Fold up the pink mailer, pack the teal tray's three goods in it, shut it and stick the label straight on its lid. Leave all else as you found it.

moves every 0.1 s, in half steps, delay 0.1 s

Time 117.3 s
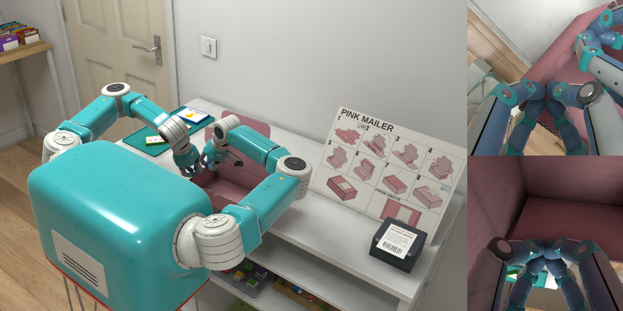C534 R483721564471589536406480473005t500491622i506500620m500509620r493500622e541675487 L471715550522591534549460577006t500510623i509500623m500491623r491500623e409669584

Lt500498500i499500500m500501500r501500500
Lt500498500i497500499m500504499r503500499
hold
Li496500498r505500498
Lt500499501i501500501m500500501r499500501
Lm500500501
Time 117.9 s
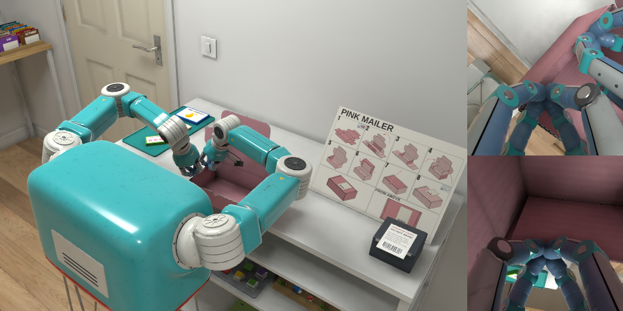C534 R483721564471589536406480473005t500491622i506500620m500509620r493500622e541675487 L471715550522591535548459577004t500509623i508500623m500492623r493500623e409669584

Lt500499500m500501500
Lm500501499
hold
hold
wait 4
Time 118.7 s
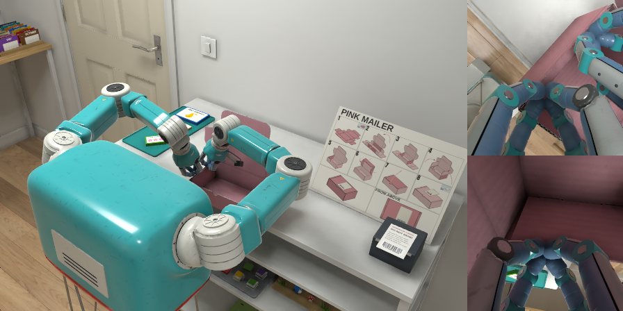C534 R483721564471589536406480473005t500491622i506500620m500509620r493500622e541675487 L471715550522591535548459577005t500509624i509500623m500491624r492500624e409669584

hold
hold
hold
hold
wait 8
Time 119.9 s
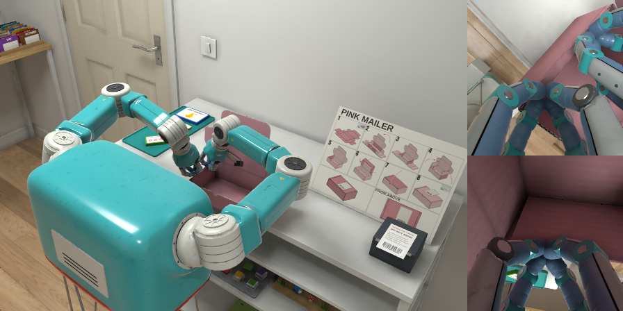C534 R483721564471589536406480473005t500491622i506500620m500509620r493500622e541675487 L471715550522591535548459577005t500509624i509500623m500491624r492500624e409669584

hold
hold
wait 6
L504506501
L504514501
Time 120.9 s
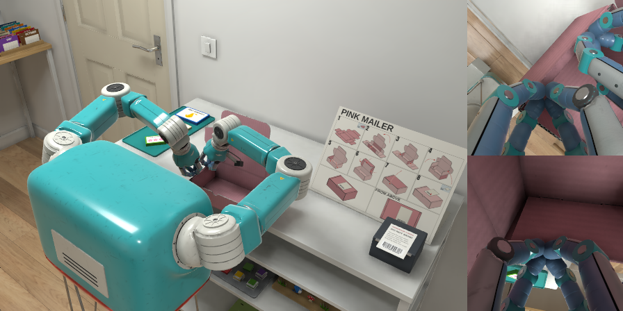C534 R483721564471589536406480473005t500491622i506500620m500509620r493500622e541675487 L471715550522591535548459577005t500509624i509500623m500491624r492500624e409669584

L502518502
L502518502
L502516502
L503518503
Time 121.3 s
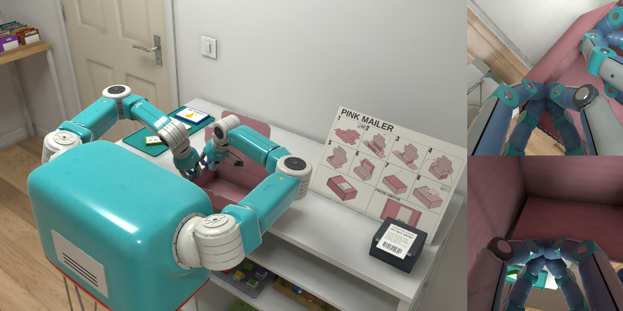C534 R483721564471589536406480473005t500491622i506500620m500509620r493500622e541675487 L471718550522591535548459577002t500509624i509500624m500493622r491500624e409671584

L503520505r501500499
L503518505m500494504
Lm500491506
Lm500490506
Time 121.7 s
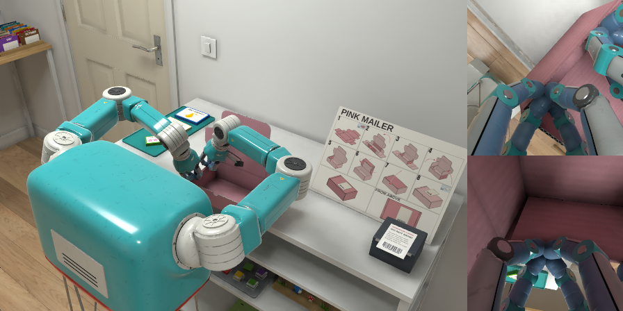C534 R483721564472589537406481473005t500491622i506500620m500509620r493500622e541675487 L471720550523591535548458577000t500509624i510500624m500498619r490500624e409672584

Lm500488507
Lm500486507
Lm500485508
Lt500498499m500484509
Lm500482509
Lm500480510
Lm500479510
Lt500499499m500477510
Lm500475510
Lt500499500m500474511
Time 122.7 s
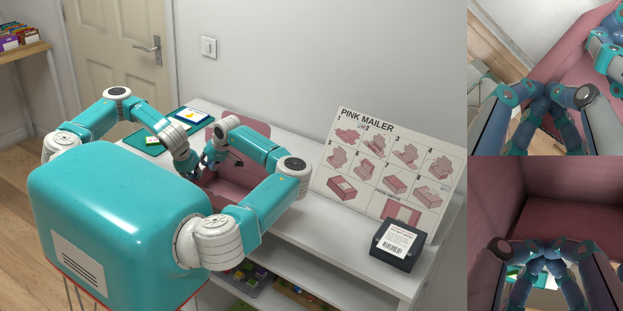C534 R483721564472589537406481473005t500491622i506500620m500509620r493500622e541675487 L471720550523591535548458577000t500509623i510500624m500499620r490500624e409672584

Lm500472511
Lm500471511
Lm500469511
Lm500468511
Lm500467511
Lm500465511
Lt500499499m500464511
Lm500462511
Lm500461510
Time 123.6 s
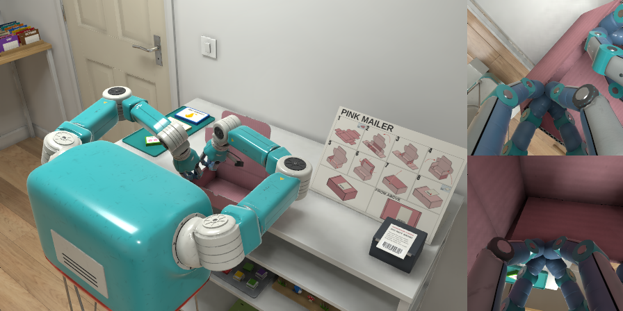C534 R483721564472589537406481473005t500491622i506500620m500509620r493500622e541675487 L471719550523591535548458577000t500509624i510500624m500498620r490500624e409672584

Lm500460510
L501518506m500459510
Lm500459510
Lm500459510
Lm500458510
hold
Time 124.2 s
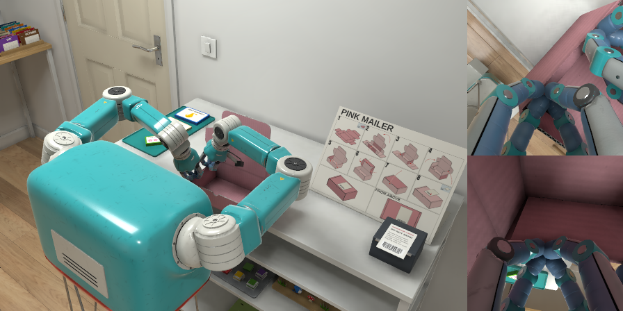C534 R484721564472589536406481473005t500491622i506500620m500509620r493500622e541675487 L472719550523591535548458577000t500509623i510500624m500496621r490500624e409672584

Lm500458510
Lm500457510
hold
L501522504m500456509
L501528504
L501532504m500455509
L503534503
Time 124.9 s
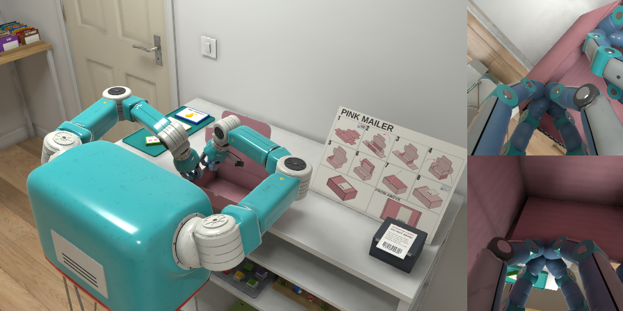C534 R484721564472589537405481474005t500491622i506500621m500509620r493500622e541675487 L472719550523591535548458577000t500509623i510500624m500497620r490500624e409672584

L503534503
Lm500453511
Li497500499m500452511
Lt500499500
Li497500498m500451511
Li496500498
hold
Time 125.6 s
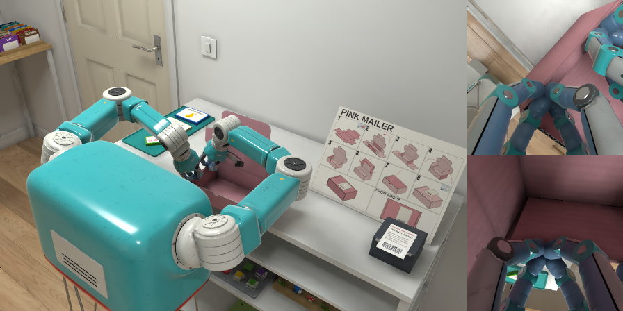C534 R484721564472589537405481474005t500491622i506500621m500509620r493500622e541675487 L472720550523590536548457577000t500509623i510500624m500498619r490500624e409673584

Lt500499500i497500499
Li498500499
hold
Lt500499499
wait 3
Lt500498499
Li497500499
hold
Li496500498
hold
hold
Lt500497500i497500499
Lt500498499i496500498m500472510r504500498
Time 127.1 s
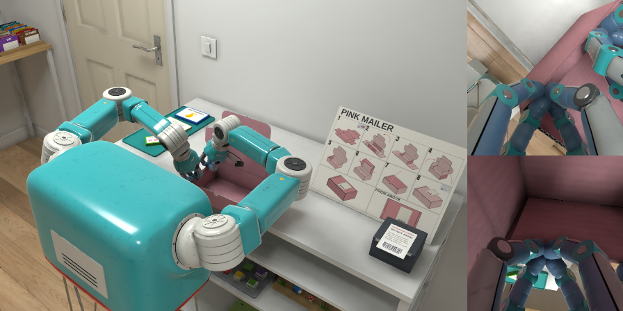C534 R484721564472589537405481474005t500491622i506500621m500509620r493500622e541675487 L472720550523590536548457577000t500508623i510500624m500498619r490500624e409673584

Lt500495497i491500495m500493504r509500495
Lt500495497i490500495m500498502r510500495
Lt500494497i490500495m500500502r510500495
Lt500493497i489500494m500501501r511500494
Lt500492496i487500493m500502500r512500493
Lt500491496i486500492m500503499r514500492
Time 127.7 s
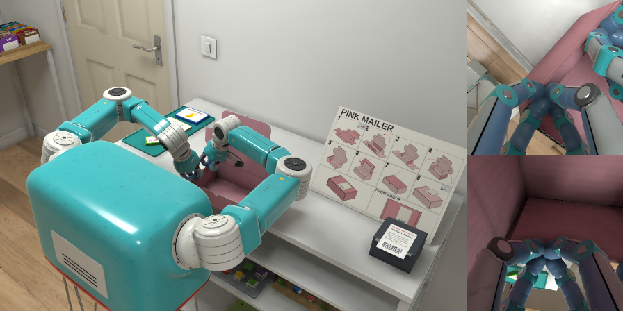C534 R484721564472589537405481474005t500491622i506500621m500509620r493500622e541675487 L472720550524590536547457577000t500508622i509500623m500499618r491500623e409673584

Lt500491495i485500491m500504498r515500491
Lt500490495i484500491m500505498r516500491
hold
Lt500489495i483500490m500506497r517500490
hold
hold
hold
Lt500491495i484500491m500505498r516500491
Li485500491r515500491
Lm500504498
hold
Li484500491m500505497
Lt500490495r516500490
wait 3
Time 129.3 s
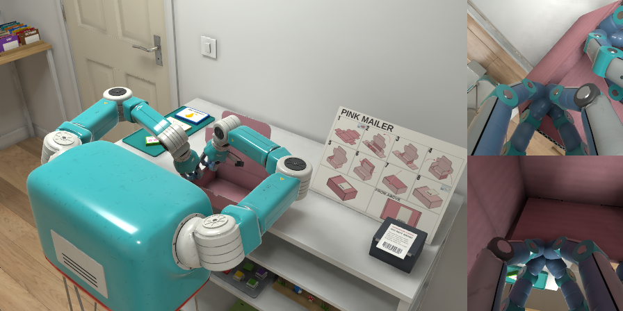C534 R484721564472589537405481474005t500491622i506500621m500509620r493500622e541675487 L472720550524590537547456577000t500507622i509500623m500499618r492500623e409673584

hold
hold
hold
hold
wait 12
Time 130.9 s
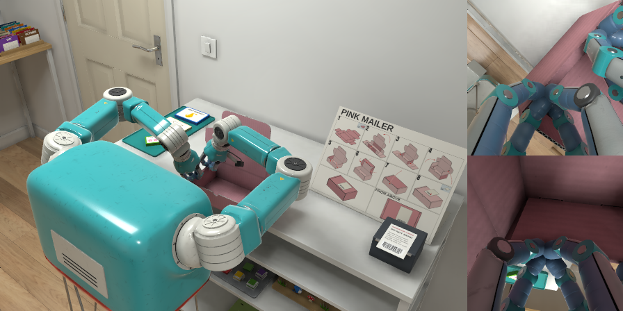C534 R484721564472589536405481474005t500491622i506500621m500509620r493500622e541675487 L472720550524590537547456577000t500507622i509500623m500499618r492500623e409673584

hold
hold
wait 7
L501510504
R507544496 L501490504t500495497i490500494m500500501r510500494
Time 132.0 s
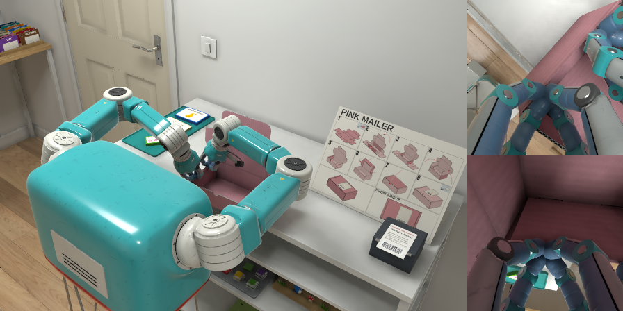C534 R484721564472589536406481473005t500491622i506500621m500509620r493500622e541675487 L472720550523590536547457577000t500508622i509500623m500499618r492500623e409673584

R507518496 L501474504t500501500i499500499m500493504r501500499
R509488494 L500464502t500505501i503500500m500490505r497500500
R520458479 L502474500r497500500
R528432463500500502500 L502490500498498500500t500505501i504500500m500492503r496500500
